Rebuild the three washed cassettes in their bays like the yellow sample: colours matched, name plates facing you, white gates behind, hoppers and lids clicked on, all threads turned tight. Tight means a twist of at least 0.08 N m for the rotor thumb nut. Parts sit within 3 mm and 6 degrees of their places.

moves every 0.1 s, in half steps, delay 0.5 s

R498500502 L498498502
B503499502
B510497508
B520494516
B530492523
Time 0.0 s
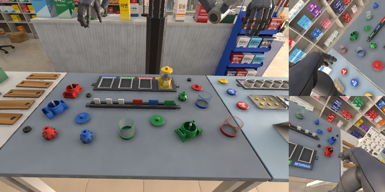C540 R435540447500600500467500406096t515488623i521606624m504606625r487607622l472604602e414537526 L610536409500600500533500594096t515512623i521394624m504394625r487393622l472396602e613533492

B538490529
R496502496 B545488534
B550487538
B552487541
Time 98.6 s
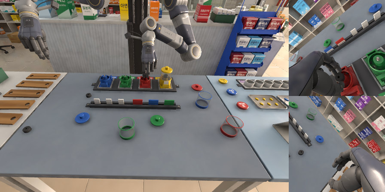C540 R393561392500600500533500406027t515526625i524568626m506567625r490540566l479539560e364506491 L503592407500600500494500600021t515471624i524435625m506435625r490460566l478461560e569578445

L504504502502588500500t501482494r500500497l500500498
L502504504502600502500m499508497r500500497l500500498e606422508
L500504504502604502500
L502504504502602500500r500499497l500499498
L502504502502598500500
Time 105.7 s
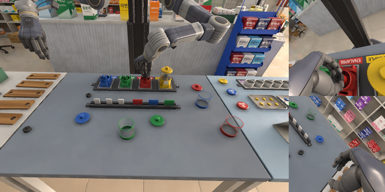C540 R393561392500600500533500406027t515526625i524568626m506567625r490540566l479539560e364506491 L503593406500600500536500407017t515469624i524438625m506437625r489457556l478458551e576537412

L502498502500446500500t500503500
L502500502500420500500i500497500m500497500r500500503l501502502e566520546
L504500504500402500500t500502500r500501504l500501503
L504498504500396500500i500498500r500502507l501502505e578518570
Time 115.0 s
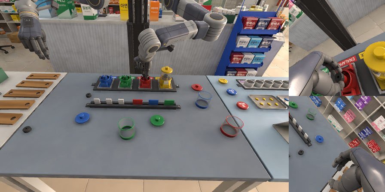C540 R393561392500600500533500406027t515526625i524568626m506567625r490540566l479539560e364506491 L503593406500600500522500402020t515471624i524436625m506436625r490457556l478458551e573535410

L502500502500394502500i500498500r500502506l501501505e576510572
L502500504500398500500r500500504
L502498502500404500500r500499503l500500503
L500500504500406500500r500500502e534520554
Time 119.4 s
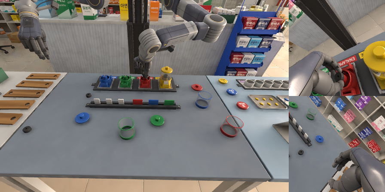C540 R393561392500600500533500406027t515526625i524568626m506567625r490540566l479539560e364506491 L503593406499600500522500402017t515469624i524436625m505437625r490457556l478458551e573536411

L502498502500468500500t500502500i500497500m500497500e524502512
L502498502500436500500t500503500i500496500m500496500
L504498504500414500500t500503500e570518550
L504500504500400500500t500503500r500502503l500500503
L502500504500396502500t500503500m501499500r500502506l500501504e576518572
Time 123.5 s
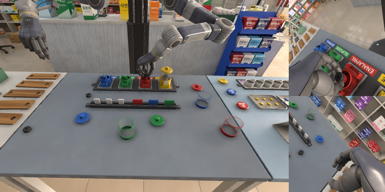C540 R393561392500600500533500406027t515526625i524568626m506567625r490540566l479539560e364506491 L503593406500600500584500446016t516468623i524436624m506438625r490458556l478458551e590543425

L502500502500518498500t500501500i500499500m500499500r500501500
L502498502t500501500i500498500m500498500r500501500
Lt500502500i500497500m500497500
L504498504500474500500t500503500i500497500m500497500
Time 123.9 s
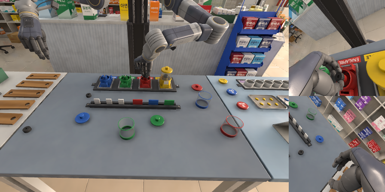C540 R393561392500600500533500406027t515526625i524568626m506567625r490540566l479539560e364506491 L503593406499600500530500404017t516469623i524436625m506438625r490458556l478458551e575538412

L506498506500442500500m500497500e550516532
L506498506500418500500t500502500i500499500m500497500r500500502l500501501
L504500504500402500500t500502500i500499500m500497500r500501504l500500503e576522562
L500500502500396502500t499502501r500501503l500501504
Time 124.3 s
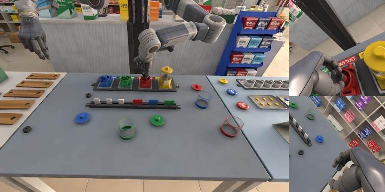C540 R393561392500600500533500406027t515526625i524568626m506567625r490540566l479539560e364506491 L502593406500600500522500402021t516471623i524434625m506435625r490458556l478458551e573537411

L500498504500394502500t499502501i500499501r500501506l501503504e568514574
L500498504500396500500l501502504
L500500504500400500500t500501500i500499500r500500504l501501504e538526568
L498500504500402500500r500500502e518548564
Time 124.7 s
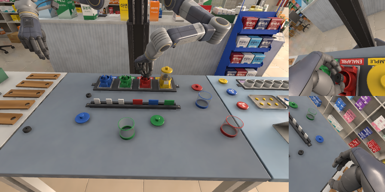C540 R393561392500600500533500406027t515526625i524568626m506567625r490540566l479539560e364506491 L503593407501600500572500431027t516474623i524432625m506432625r490459558l478459552e587541421

L498498504500404500500r500500502
L500498502500406500500l500500501
L500500498498402500500
L500500498498398500500
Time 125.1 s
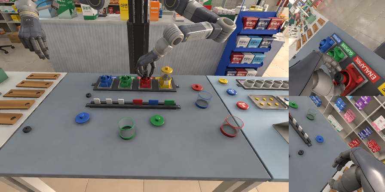C540 R393561392500600500533500406027t515526625i524568626m506567625r490540566l479539560e364506491 L503593407501600500600499503030t515476624i524431625m506431625r490460564l479461558e599545437

L498498498500396500500
L500498498500400498500t500499500i500499500
L502502500500414498500t501493499i499502500m500502500r500500499l500500499
L502504502500438498500t500495500i500504500m500504500r500500501l501500500
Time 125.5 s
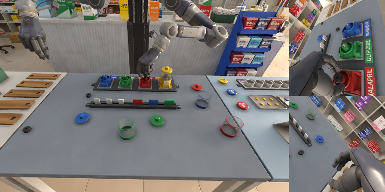C540 R393561392500600500533500406027t515526625i524568626m506567625r490540566l479539560e364506491 L503593407500600500572500569031t515476624i524430625m506431625r490460566l479461560e596559446

L504504502500470496500
L504504502t500498500i500504500m500504500r500500501
Lt500497500i500504500m500504500
Li500504500m500499500
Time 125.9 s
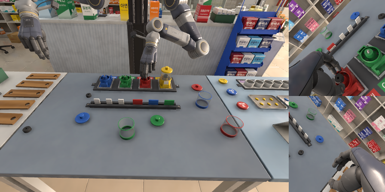C540 R393561392500600500533500406027t515526625i524568626m506567625r490540566l479539560e364506491 L502593407498600500502500600027t515473624i524431625m506432625r490460565l478461559e575576446

L502500502500500500500t500496499i500501500m500502499r500500499
Lt501490497i499503499m500505498r500500497l500500498
L502500502500512500500l500500497
L502502502500542500500t500489497i499504499m500506498r500500497e552478506
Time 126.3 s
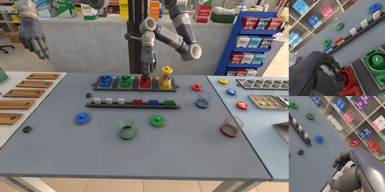C540 R393561392500600500533500406027t515526625i524568626m506567625r490540566l479539560e364506491 L502593407500600500494500600021t515471624i524435625m506435625r490460566l479461560e570578445

L502502502500572500500t500487496i499505498m500507497r500500497l501500497
L504504504500590500500t500484495i499507498m500508497r500500497
L504506504500600500500t501482494i499508498m500509497r500500497l501499498
L504506504502604500500t501480493i499509497m500510496r500500497l500500498
L504506504502600500500t501479492m500511496l500500498
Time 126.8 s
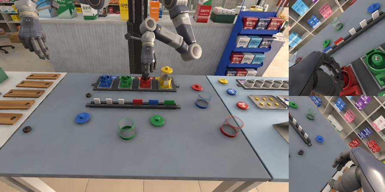C540 R393561392500600500533500406027t515526625i524568626m506567625r490540566l479539560e364506491 L502593407500600500502500600018t516469624i523436625m506435625r490460564l479461557e575576445

L504508502502594502500t500480493r500499497l500500498
L504508500502588502500l500499498
L504508500502588500500
L504508500500592500500
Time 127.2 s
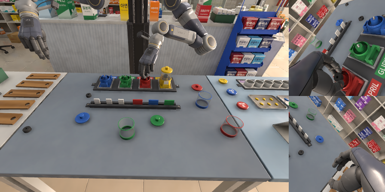C540 R393561392500600500533500406027t515526625i524568626m506567625r490540566l479539560e364506491 L502594407501600499566500575016t516468623i523437625m506435624r490460560l479460555e595559446

L504508500500596500500r500499499l500499499
L504508502502602500500
L502506502502596500500t496481493r499498499
L502506504502582500500e440488442
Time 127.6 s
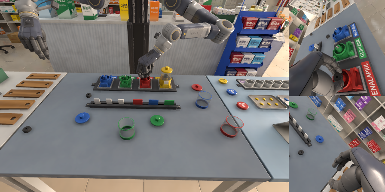C540 R393561392500600500533500406027t515526625i524568626m506567625r490540566l479539560e364506491 L503594407500600500599500515016t516467623i524438624m506435624r490459557l479460552e600543436

L502506504500556500500
L502504504500528498500t491482493l500499500
hold
Lt489483493i499506498m500511495
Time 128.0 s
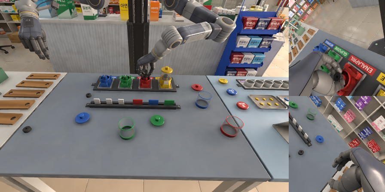C540 R393561392500600500533500406027t515526625i524568626m506567625r490540566l479539560e364506491 L503594407500600500584500445015t520466623i524437624m506436624r490459556l478459551e589541424

hold
R506504500500496500500t500494500i500506500m500507500 L498500500
R518514498500488500500 L498496500t489484493
R530524494500478500500 L496494500t494492497i500503499m500506498
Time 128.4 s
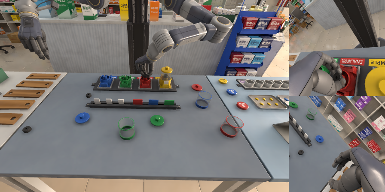C540 R393561392500600500533500406027t515526625i524568626m506567625r490540566l479539560e364506491 L504594407500600500561500421012t522465623i523440624m506436624r490457556l478458551e584539418

R540534490500470500500e492528464 L496494500t501500500i500499500m500501500
R548540488500464500500e492532456 L498496500t502502500i500498500m500499500
R550542488500464500500e492538452 Lt501503500i500496500m500498499
R550542490500464500500e496542454 L502486504t500503500i500496500m500498499
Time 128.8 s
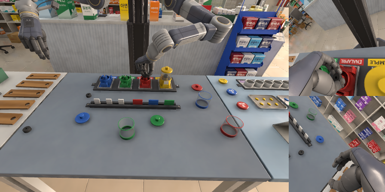C540 R394562392500600500536500407033t515523625i524571626m506571625r490540566l479539560e364507490 L504594407500600500561500421012t520465623i523440624m505435624r490457556l478458551e584539418

R550544490498462500500e500540448 L502464504
R550544490498462500500 L518444498500486500500i500499500
R550544488500464500500 L548436492500464500500t497504501i500498501m501500501r500500503l501502502e558472536
R552544490500464500500 L572438488500448500500t495505501i500497501m501499501r500501504l500501503e582474564
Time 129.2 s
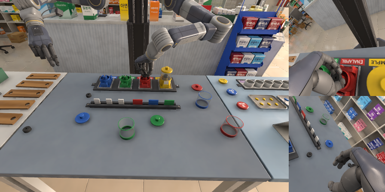C540 R403570389500600500557500418039t515520625i524574626m506574625r490540566l479539560e362515481 L503593406500600500561500420016t522467623i523439624m505434625r490457556l478458551e583539418

R554544490500464500500 L586450486500438500500t495505501i500497501r500502507l501502506e582486582
R550548490500464500500 L588462484500434502500t497504501i500498501r500501504l500501503e578488594
R548552490500464500500 L588470484500434500500t498502501i500498501r500499503l501502503e566486596
R538548490498472500500 L588472484500434500500r500500502l501501503e554488598
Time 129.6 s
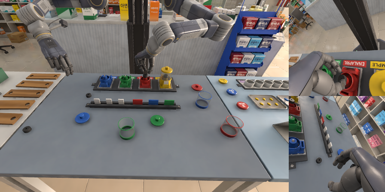C540 R415582386501600500580500440039t515520625i524574626m506574625r490540566l479539560e363523470 L508582405500600500570500429021t521470623i523435624m505432624r490457557l478458551e590534421

R524544494498482500500 L588474484500434500500
R512532500 L588478484500432500500r500500502
R504512502500498500500 L588478484500432500500r500500501e524488590
L588480484500434498500r500501501l500500501e518482582
